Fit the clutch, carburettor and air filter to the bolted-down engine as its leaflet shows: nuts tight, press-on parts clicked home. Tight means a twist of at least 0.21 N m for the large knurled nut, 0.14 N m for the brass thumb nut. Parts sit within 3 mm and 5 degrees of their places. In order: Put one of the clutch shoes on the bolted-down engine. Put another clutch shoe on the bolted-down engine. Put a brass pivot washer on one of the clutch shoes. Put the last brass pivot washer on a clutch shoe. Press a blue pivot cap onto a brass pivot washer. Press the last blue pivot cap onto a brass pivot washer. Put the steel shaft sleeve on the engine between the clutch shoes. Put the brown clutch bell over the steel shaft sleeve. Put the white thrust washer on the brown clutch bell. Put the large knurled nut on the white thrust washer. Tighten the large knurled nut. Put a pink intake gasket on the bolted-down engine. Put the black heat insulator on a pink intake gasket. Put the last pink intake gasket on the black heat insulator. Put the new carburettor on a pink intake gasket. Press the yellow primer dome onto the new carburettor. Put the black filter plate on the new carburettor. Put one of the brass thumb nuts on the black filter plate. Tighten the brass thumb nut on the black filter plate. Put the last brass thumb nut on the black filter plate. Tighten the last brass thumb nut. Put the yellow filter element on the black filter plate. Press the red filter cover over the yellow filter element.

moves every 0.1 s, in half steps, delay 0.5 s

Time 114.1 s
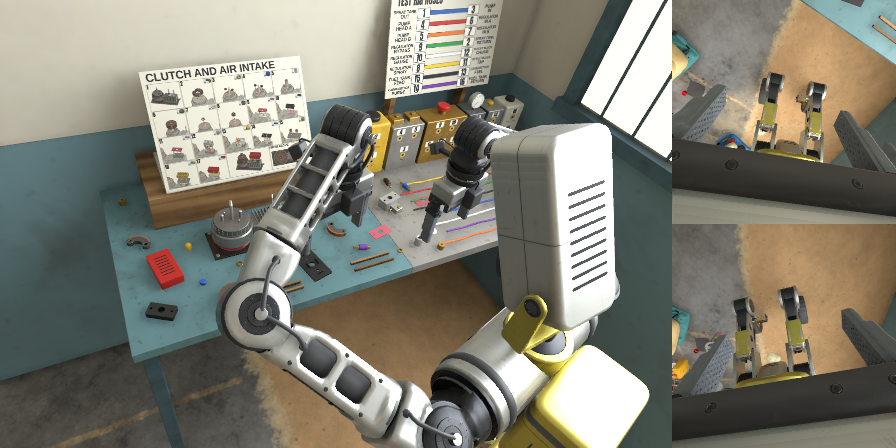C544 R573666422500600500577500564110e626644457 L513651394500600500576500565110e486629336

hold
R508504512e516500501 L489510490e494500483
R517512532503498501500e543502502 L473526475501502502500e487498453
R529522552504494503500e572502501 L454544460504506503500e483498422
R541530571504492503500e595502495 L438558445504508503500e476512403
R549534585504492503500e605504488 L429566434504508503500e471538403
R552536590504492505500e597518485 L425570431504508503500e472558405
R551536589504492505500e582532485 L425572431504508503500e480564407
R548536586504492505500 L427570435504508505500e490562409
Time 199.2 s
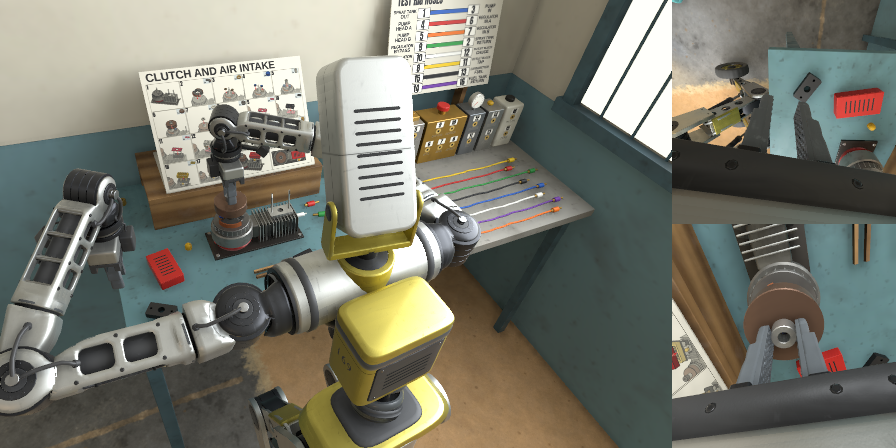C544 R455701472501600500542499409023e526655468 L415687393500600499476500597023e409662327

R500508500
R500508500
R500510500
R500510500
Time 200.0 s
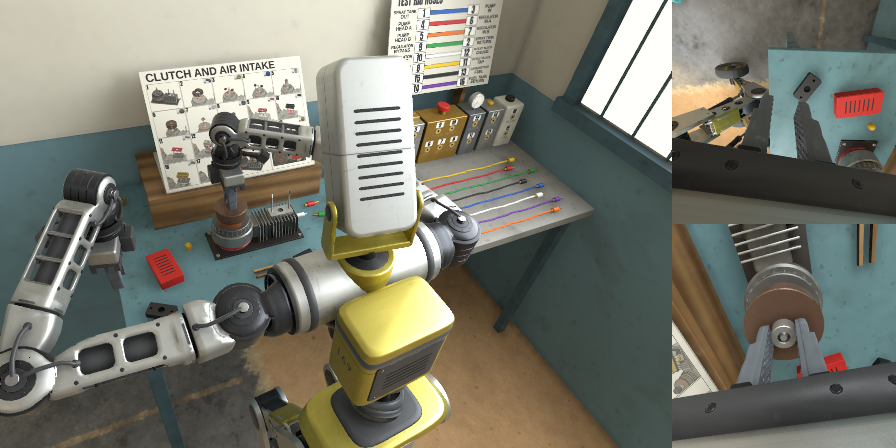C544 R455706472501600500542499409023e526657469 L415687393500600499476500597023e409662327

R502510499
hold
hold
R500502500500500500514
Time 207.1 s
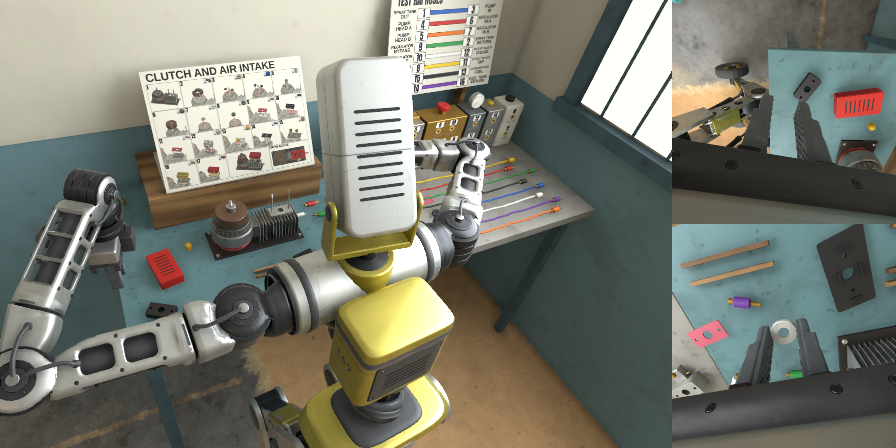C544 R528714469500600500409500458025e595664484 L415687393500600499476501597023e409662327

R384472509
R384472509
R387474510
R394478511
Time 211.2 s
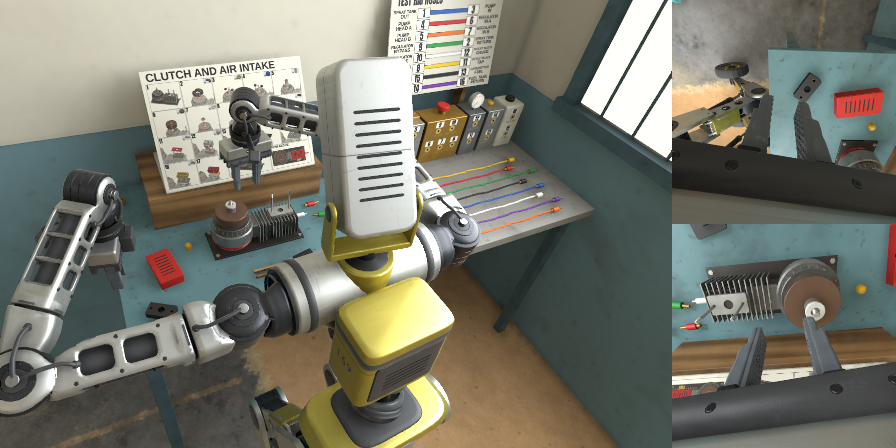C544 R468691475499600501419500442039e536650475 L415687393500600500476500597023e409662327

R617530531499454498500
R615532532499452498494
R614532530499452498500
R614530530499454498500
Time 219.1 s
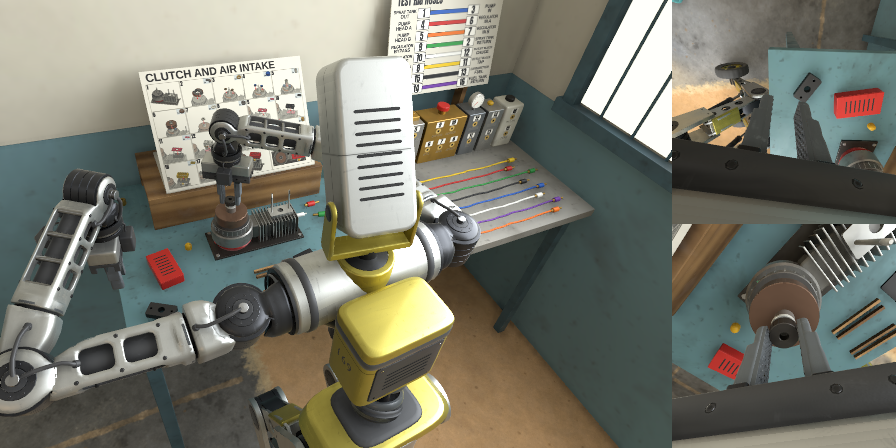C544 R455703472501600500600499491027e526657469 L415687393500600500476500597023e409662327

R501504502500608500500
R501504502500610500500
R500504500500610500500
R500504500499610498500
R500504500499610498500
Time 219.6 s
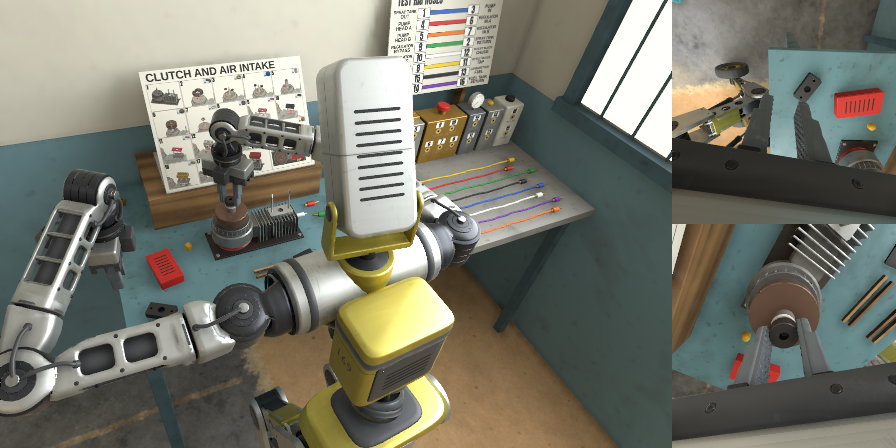C544 R455703472501600500591499459027e526657469 L415687393500600500476500597023e409662327

R500504500500610500500
R500504500500610500500
R500504500500610500500
R500504500500610500500
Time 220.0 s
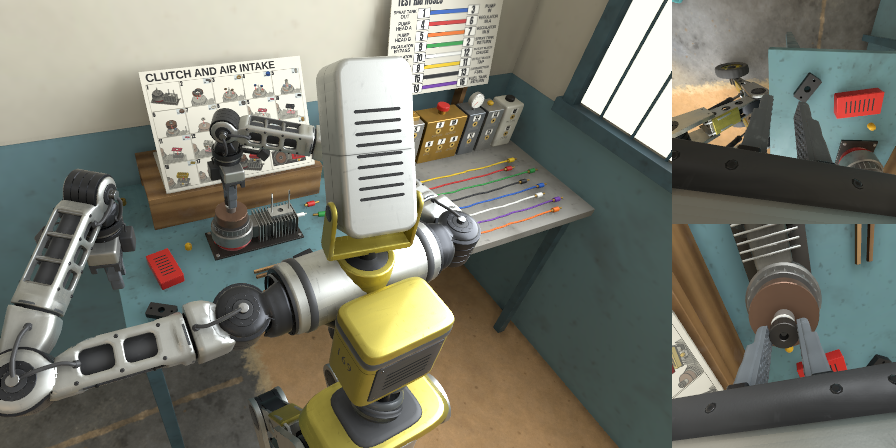C544 R455703472500600499533499405027e526657469 L415687393500600500476500597023e409662327

R500504500499610498500
R500504500499610498500
R500504500500608500500
R500504500500608500500
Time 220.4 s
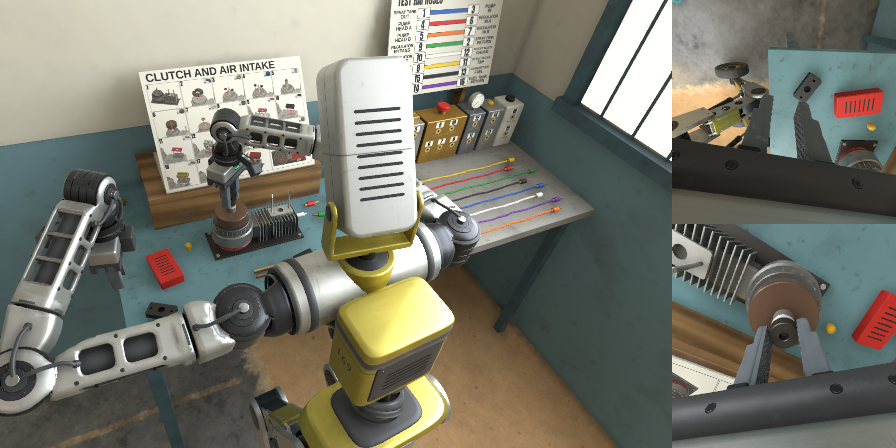C544 R455703472500600499453499412027e526657469 L415687393500600500476500597023e409662327

R501504502500610500500
R501504502500610500500
R501504502499610498500
R501504502500602500514
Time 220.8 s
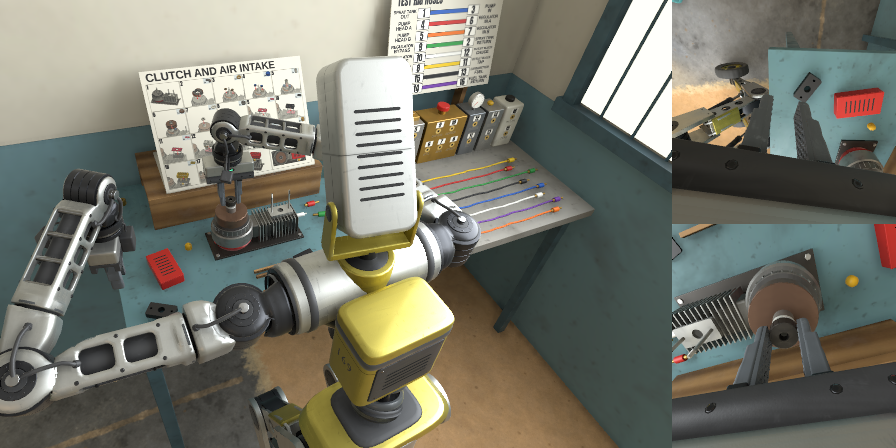C544 R455703472500600499403499475027e527657469 L415687393500600500476500597023e409662327

R501504502500564500507
R500502500500516500500
R499498498499456498500
R499496498500410500500
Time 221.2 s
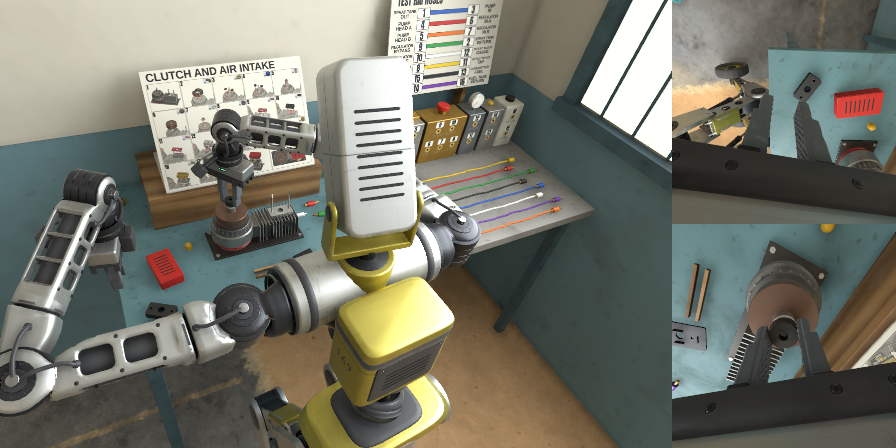C544 R455703472499600500415499553027e527656469 L415687392500600500476500597023e409662327

R499496498500390500500
R500498500500388500500
R500500500500386500500
R500502500500386500500
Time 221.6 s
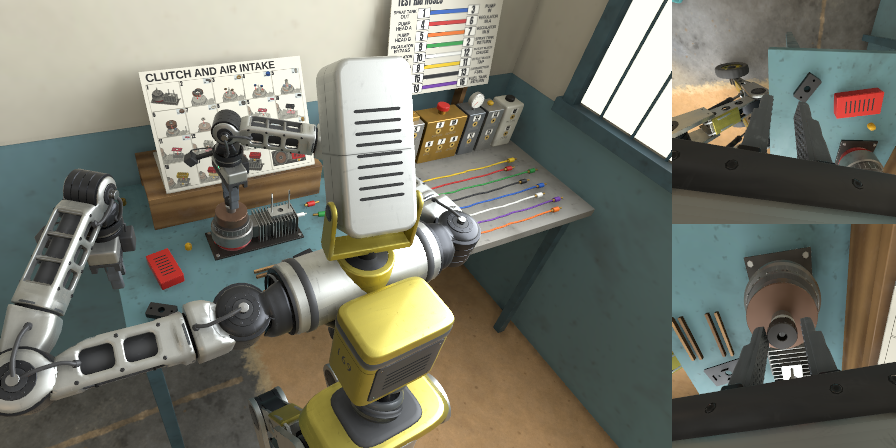C544 R455704472499600500449499586034e527656469 L415687393500600499476501597023e409662327

R500500500500388500500
R500500500500388500500
R500500500500386500500
R500500500500386500500
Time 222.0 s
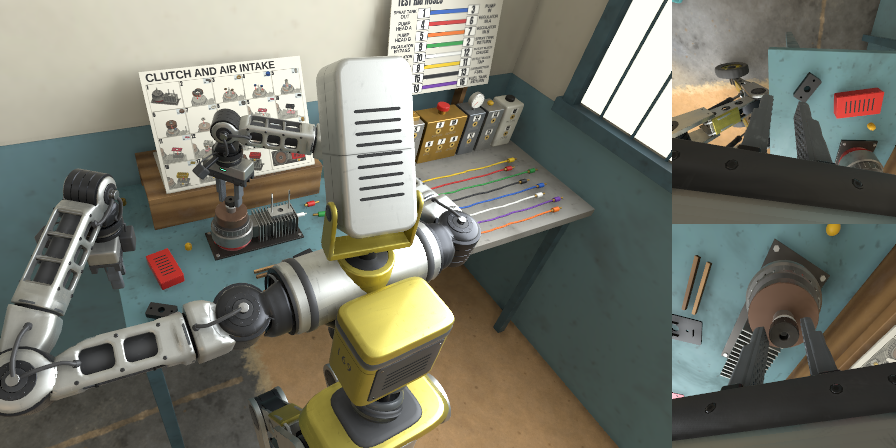C544 R455703472500600500407500537034e527656469 L415687393500600499476500597023e409662327

R500500500498386501500
R500500500498388501500
R500500500500388500500
R500500500500386500500
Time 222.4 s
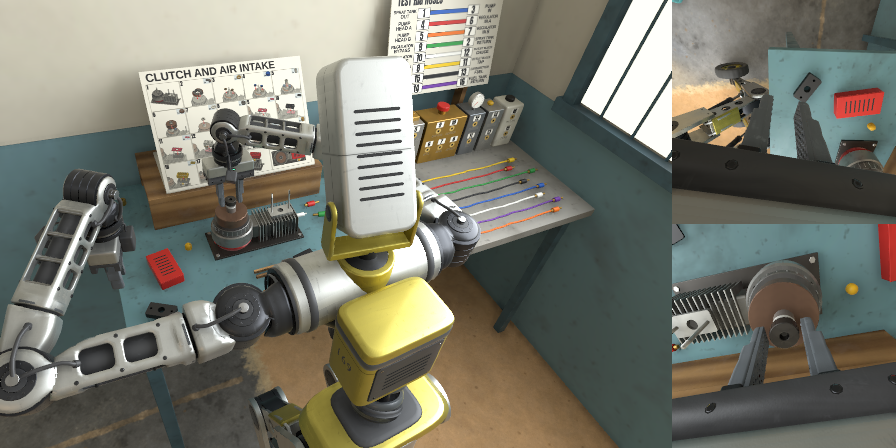C544 R455703472500600500416500445034e526656469 L415687393500600499476500597023e409662327

R500500500500386500500
R500500500500388500500
R500500500500388500500
R501500502500386500500
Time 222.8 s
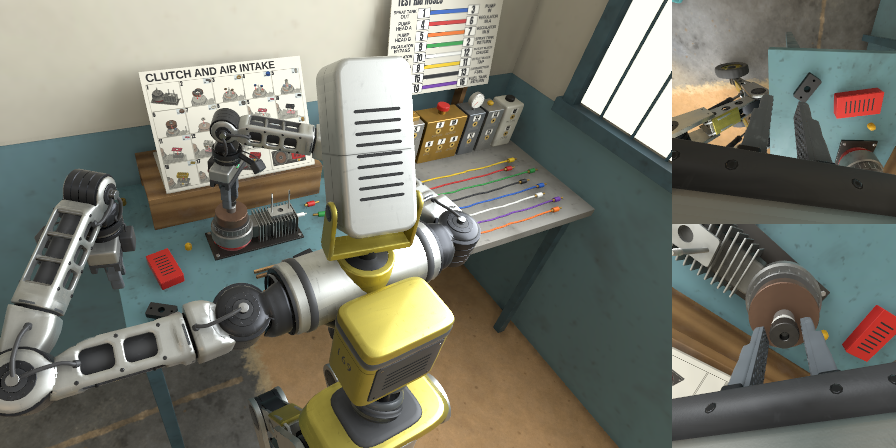C544 R455703472500600499487499401034e526657469 L415687393500600499476500597023e409662327

R500500500500386500500
R500500500500388500500
R500500500500388500500
R500502500500394500500
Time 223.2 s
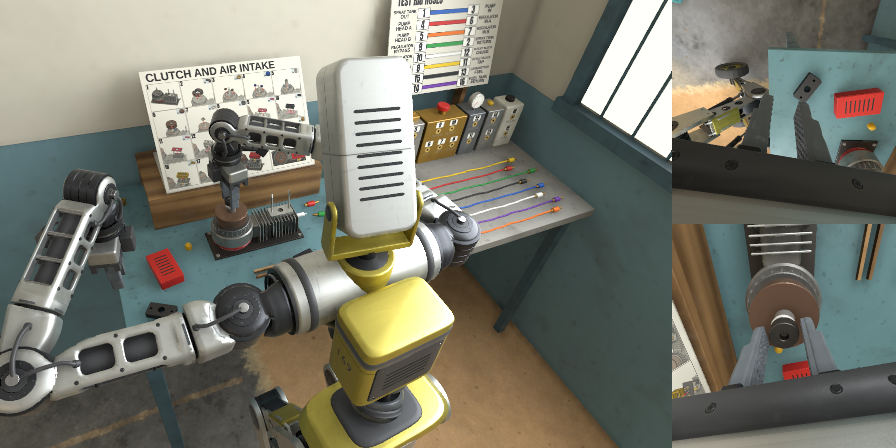C544 R455703472501600500566499425034e526657468 L415687393500600499476500597023e409662327

R500502500498434501500
R500500500500476500500
hold
hold
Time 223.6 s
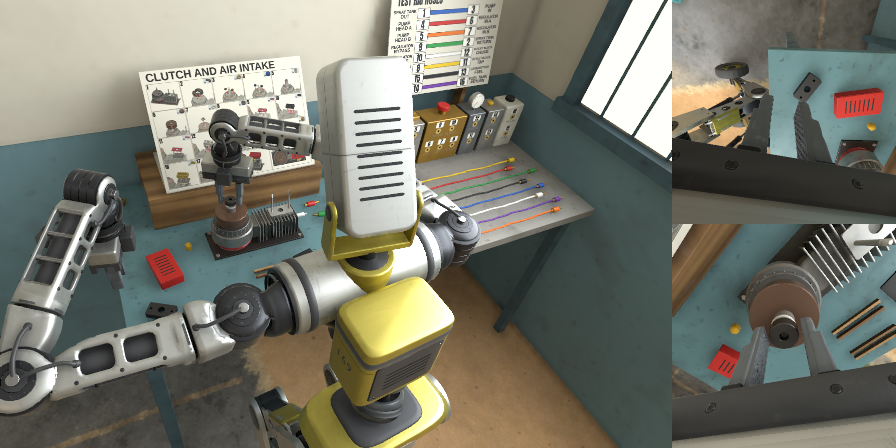C544 R455703472501600501600499502034e526657468 L415687393500600499476500597023e409662327

R500500500500502500466
hold
hold
hold
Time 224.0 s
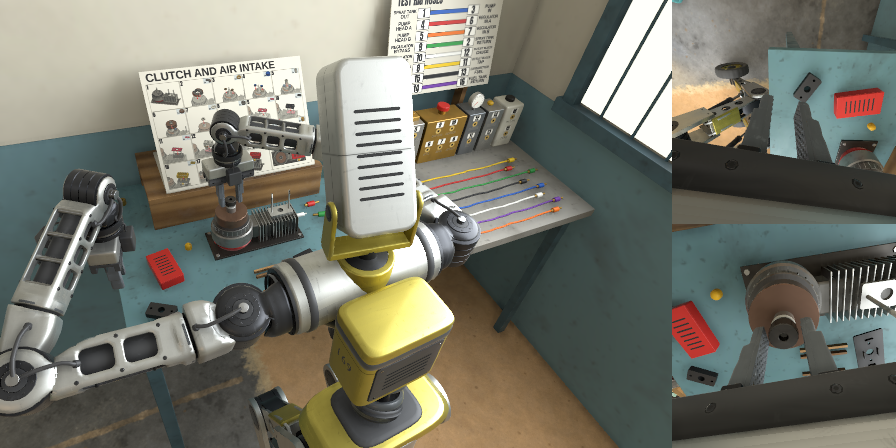C544 R455703472500600501586500550034e526657469 L415687393500600499476500597023e409662327

hold
hold
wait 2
R501500502500508500500
R501500502499548498500
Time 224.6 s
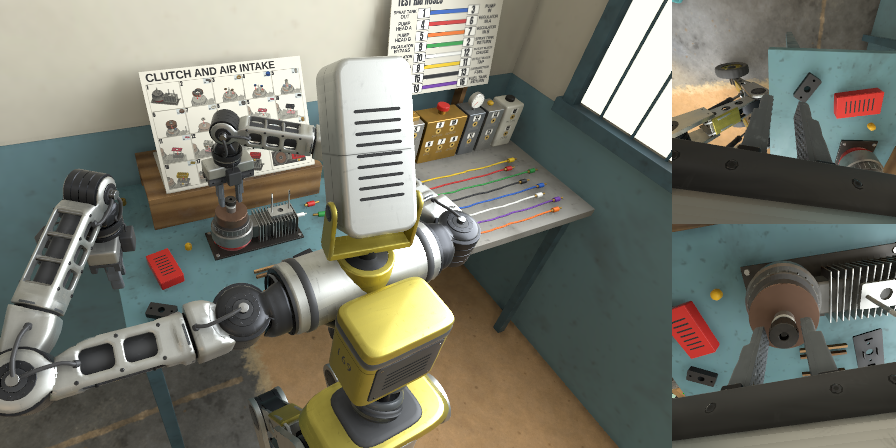C544 R455703472500600501587499550034e526657469 L415687393500600499476500597023e409662327

R500500500499592498500
R500500500500610500500
R500500500500612500500
R500500500500614500500
R500500500502614499500
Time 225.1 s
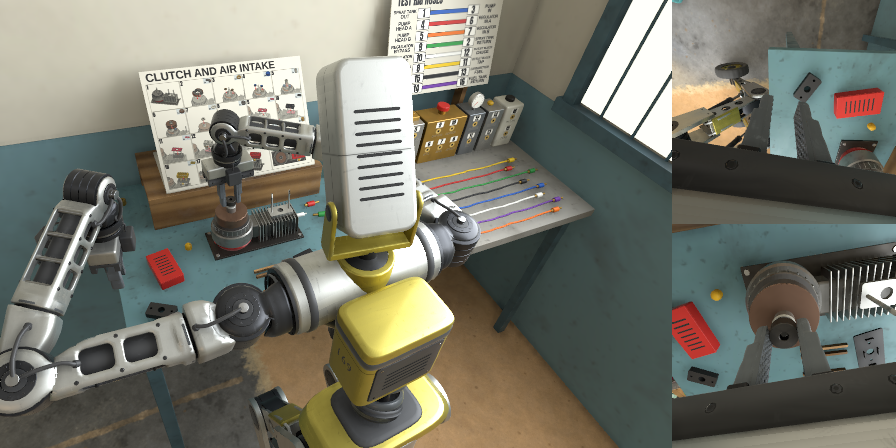C544 R455703472500600501587499550027e526657469 L415687393500600499476500597023e409662327

R500500500502612499500
R500500500500612500500
R500500500500614500500
R500500500500614500500
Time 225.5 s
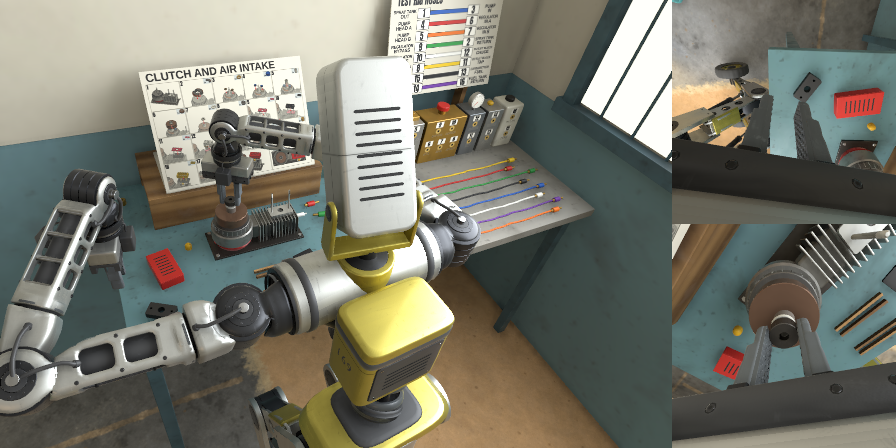C544 R455703472501600500597499474027e526656468 L415687393500600499476500597023e409662327

R500500500500614500500
R500500500500614500500
R500500500500612500500e501506502
R500500500499612498500
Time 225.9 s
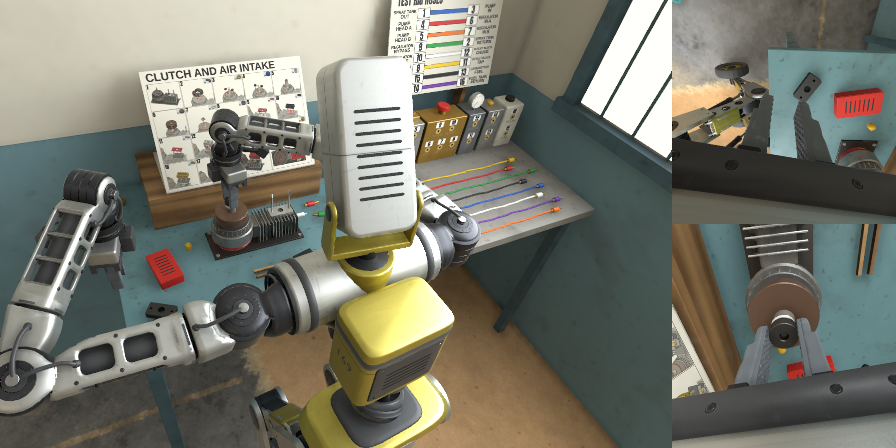C544 R455703472501600499544499410027e526656469 L415687393500600499476500597023e409662327

R500500500499614498500
R500500500502614499500
R500500500502614499500
R500500500500614500500
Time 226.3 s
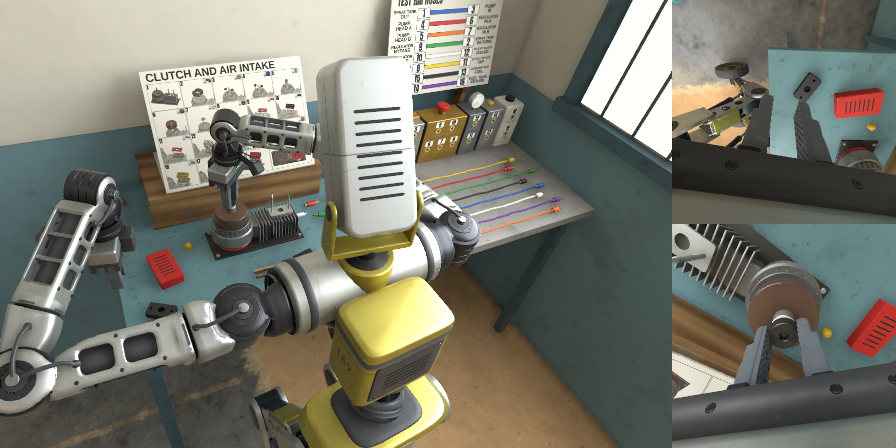C544 R455703472500600499470499405027e526656469 L415687393500600499476500597023e409662327

R500500500500612500500
R500500500499612498500
R500500500500614500500
R500500500500606500514
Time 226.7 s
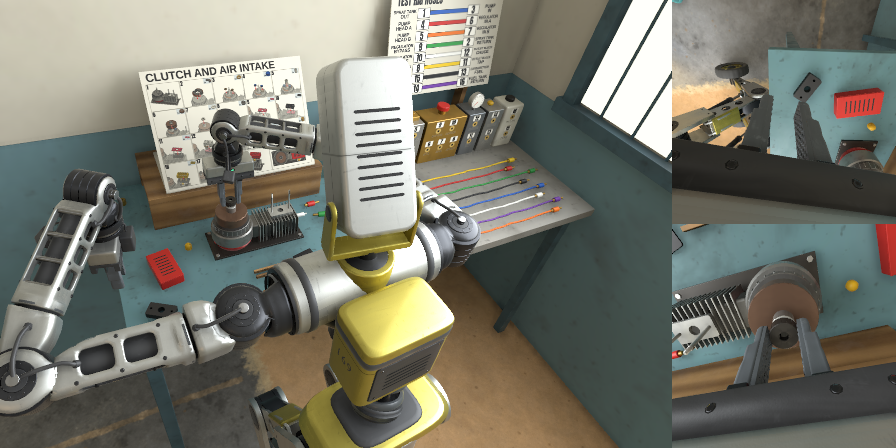C544 R455703472500600499405499470027e527656469 L415687393500600499476500597023e409662327

R501500502499566498507
hold
R500500500500504500500
R500500500500492500500
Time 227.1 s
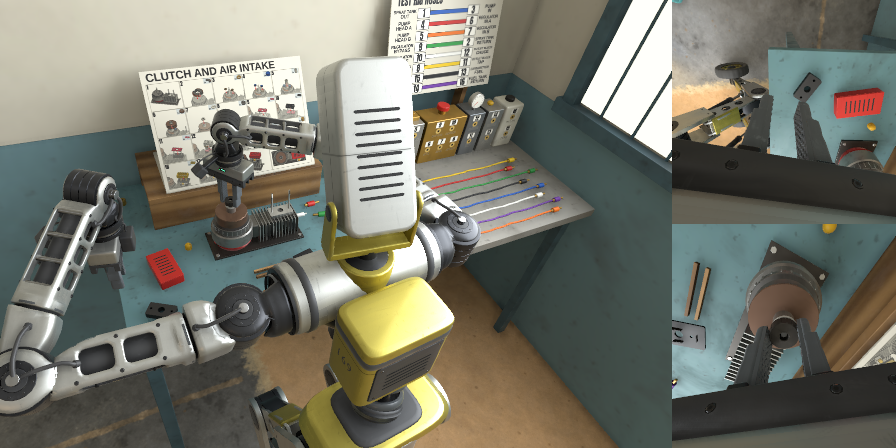C544 R455703472499600500415500552027e527656469 L415687393500600500476500597023e409662327

R500500500500452500500
R499500498500410500500
R499500498501390502500
R500500500501386502500
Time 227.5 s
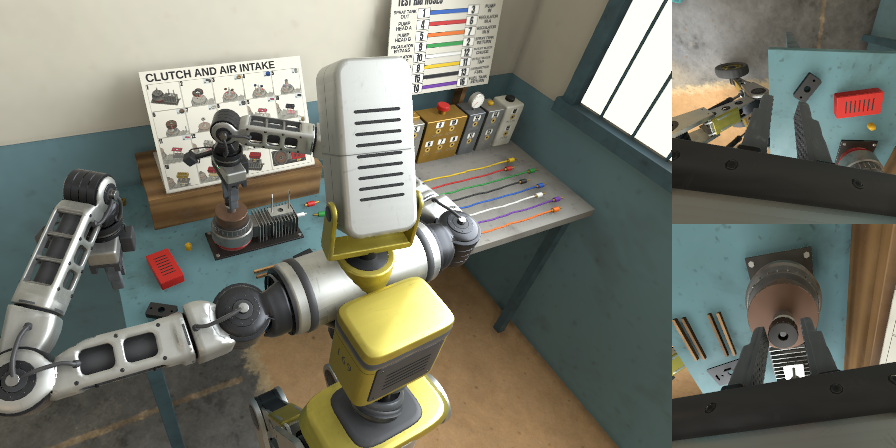C544 R455703472500600500451500587034e527656469 L415687393500600499476500597023e409662327

R501500502500386500500
R500500500500388500500
R499500498500388500500
R500500500500386500500
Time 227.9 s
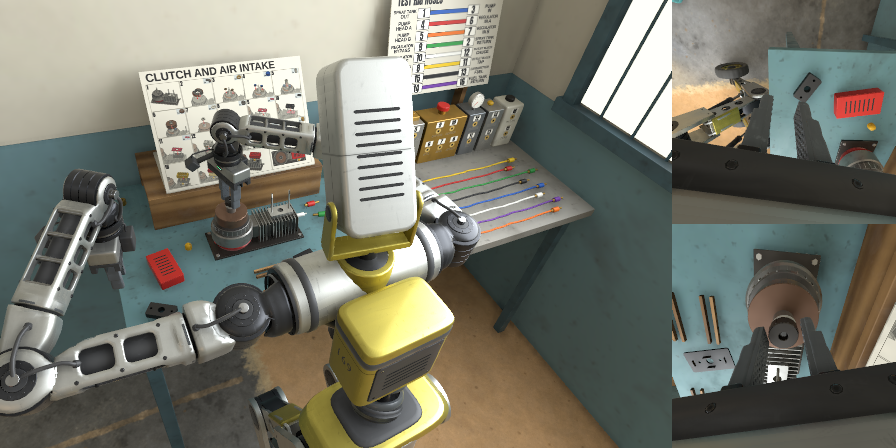C544 R455703472500600500424500565034e526656469 L415687393500600499476500597023e409662327

R500500500500386500500
R500500500498386501500
R500500500498388501500
R500500500500388500500
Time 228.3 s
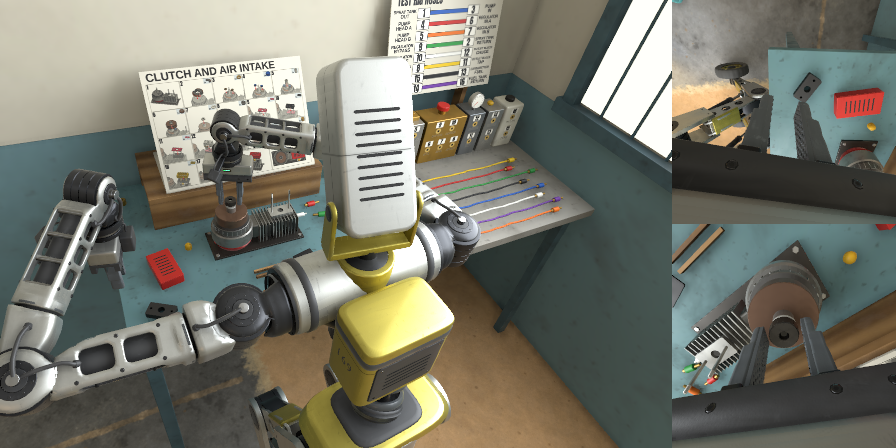C544 R455703472500600499400500496034e527656469 L415687393500600499476500597023e409662327

R500500500500386500500
R500500500500386500500
R500500500500388500500
R500500500500388500500
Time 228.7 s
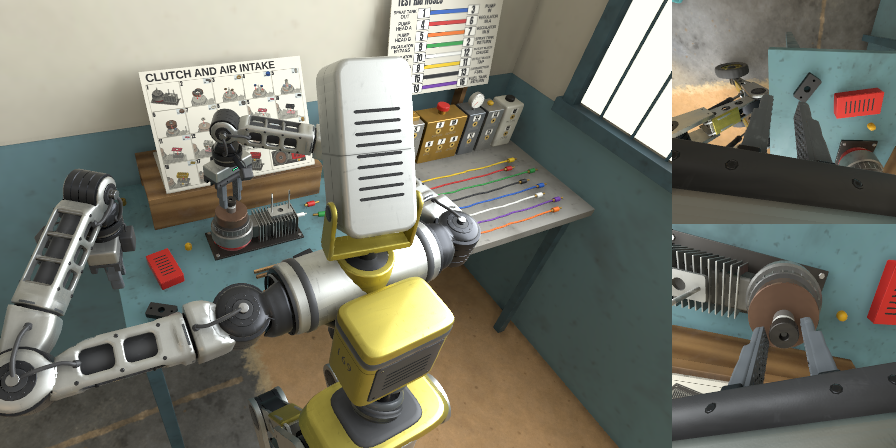C544 R455703472500600499447499415034e526656469 L415687393500600499476500597023e409662327

R500500500498386501500
R500500500498386501500
R501500502500388500500
R501500502500388500500
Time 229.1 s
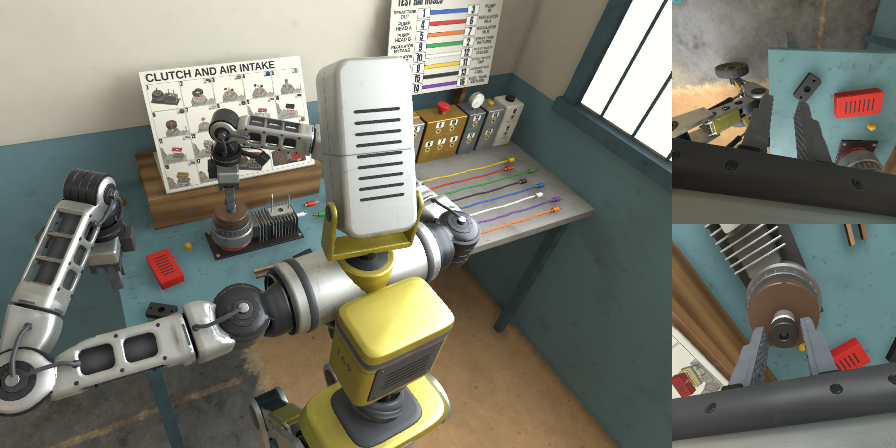C544 R455703472501600499519499402034e526656468 L415687393500600499476500597023e409662327

R500500500500386500500
R500500500500394500500
R500500500500434500500
hold
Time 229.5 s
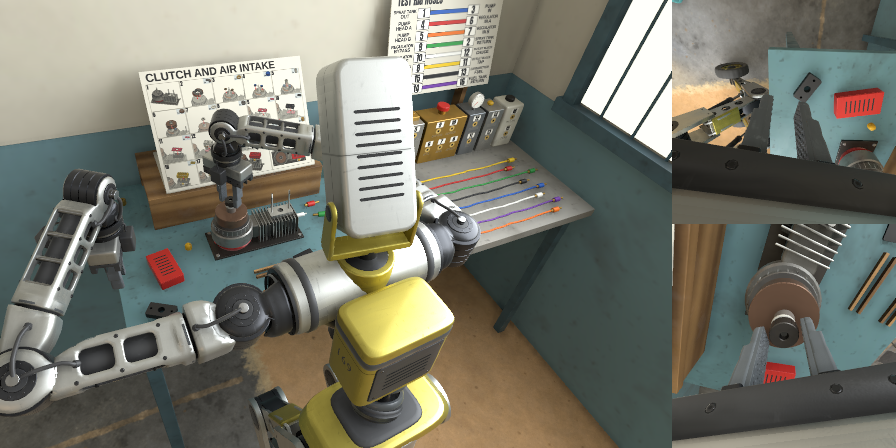C544 R455703472501600500591499460034e526657468 L415687393500600499476500597023e409662327

hold
R500500500500500500500
hold
R500500500500500500466
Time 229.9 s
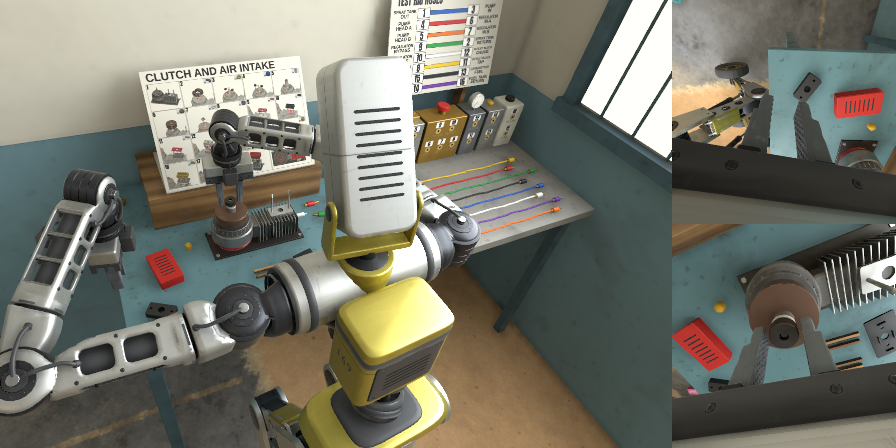C544 R455703472501600501591499541034e526657468 L415687393500600499476500597023e409662327

hold
hold
hold
R500500500500508500500
R500500500500548500500
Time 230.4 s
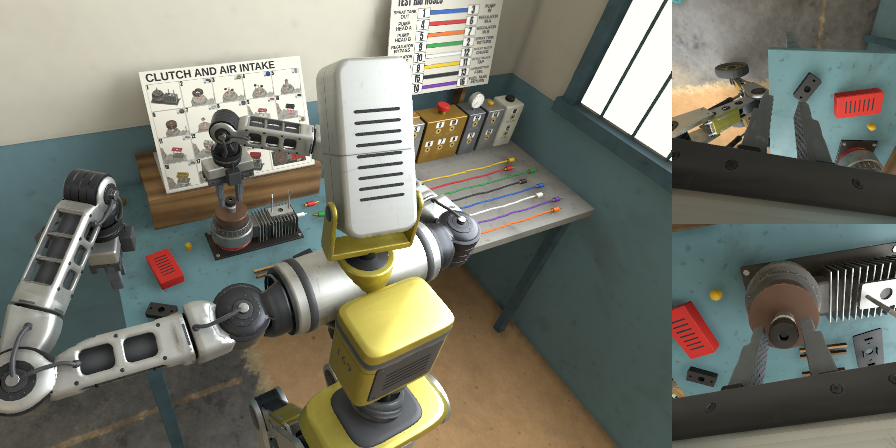C544 R455703472501600501587499550034e526657469 L415687393500600499476500597023e409662327

R502500499500590500500
R502502499500608500500
R502502499500612500500
R500502500500612500500
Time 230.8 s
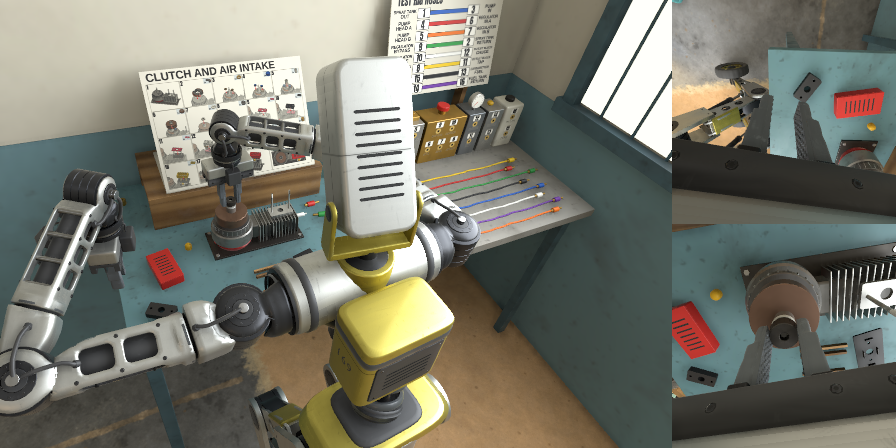C544 R455703472501600501587499550026e526657469 L415687393500600499476500597023e409662327

R500502500500612500500
R500502500500614500500
R500502500500614500500
R500502500500612500500
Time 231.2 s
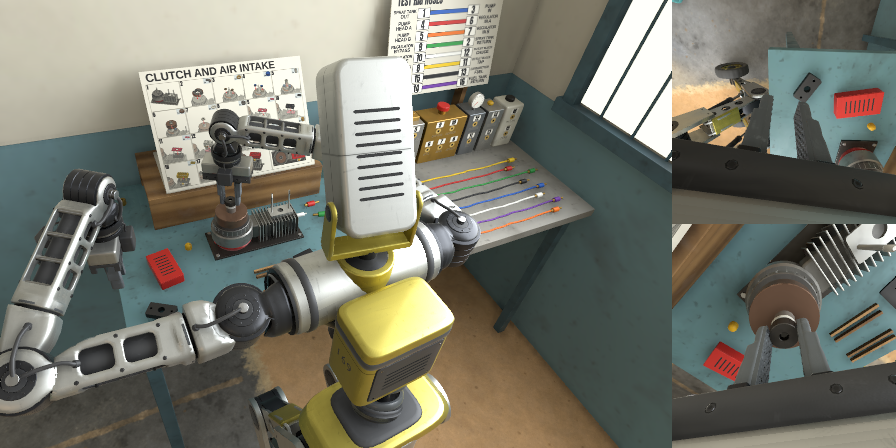C544 R455703472501600500600499496026e526656469 L415687393500600499476500597023e409662327

R500502500500612500500
R500502500500614500500e501504502
R500502500500614500500
R500502500500614500500
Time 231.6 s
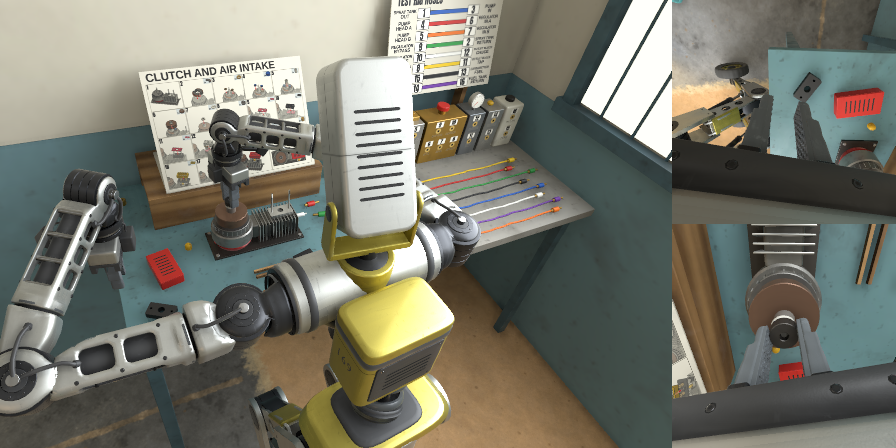C544 R455703472501600499562499422026e526656469 L415687393500600500476500597023e409662327

R500502500499612498500
R500502500499612498500
R500502500500614500500
R500502500500614500500
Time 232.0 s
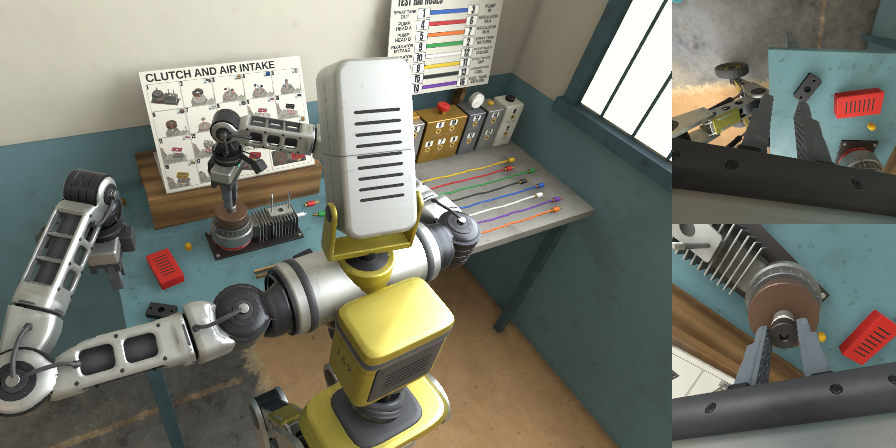C544 R455703472500600499471499404026e526656469 L415687393500600499476501597023e409662327

R500502500499614498500
R500502500499612498500
R500502500500612500500e501504502
R501502502500614500500
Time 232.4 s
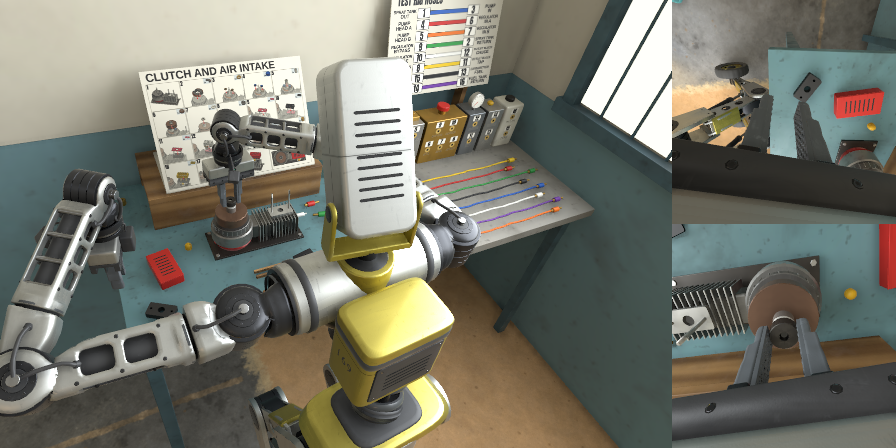C544 R455704472500600499414499449026e527656469 L415687393500600500476500597023e409662327

R501502502499606498515
R501502502499566498508
R500500500500514500500
R499498498500456500500
